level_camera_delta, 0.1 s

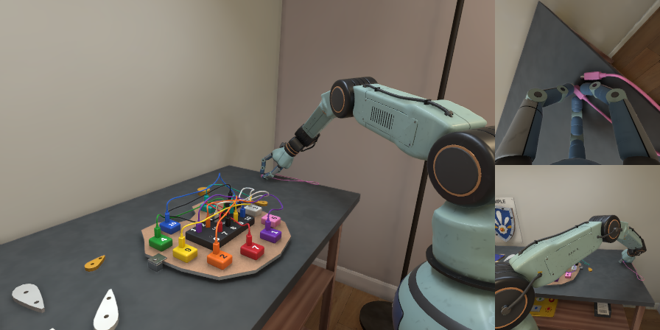R 87 366 1170, -59 75 30, 67 66 -33, 13, tips 0 -15 146, 13 6 146, -13 6 146. Base. Camera 1143, 1 27 96, 100 -3 0

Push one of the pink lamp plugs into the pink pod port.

R499505500500500500498t500504501i501502501m499502501 B500500500
